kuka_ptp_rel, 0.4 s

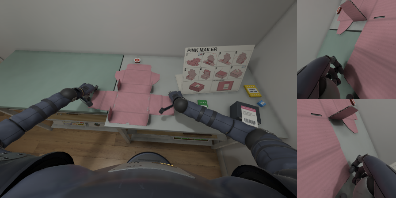R joints 33 35 -69 102 1 -68 46, 516 -146 801, 16 -30 -94, 94 33 6, 30, tips 16 16 107, 16 79 107, 6 44 74, -10 40 66, -21 39 59. L joints 16 61 -40 90 35 -30 9, 536 426 806, 18 27 -95, -92 39 -7, 31, tips 16 -16 107, 16 -79 108, 6 -44 74, -10 -40 66, -21 -39 59. Torso joints 761. Base. Head 4 58. Camera 119 5 1458, 53 3 -85, 6 -100 0

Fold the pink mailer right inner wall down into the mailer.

R: PTP_REL {A1 0.17, A2 -0.49, A3 -0.70, A4 -1.20, A5 -0.45, A6 0.32, A7 0.96}
R: GRIP(31.1)
R: SET_thumb({thumb_x -0.3, thumb_y -0.7, thumb_z 1.0})
L: PTP_REL {A1 0.14, A2 -1.02, A3 -0.50, A4 -1.79, A5 -0.09, A6 1.04, A7 -0.66}
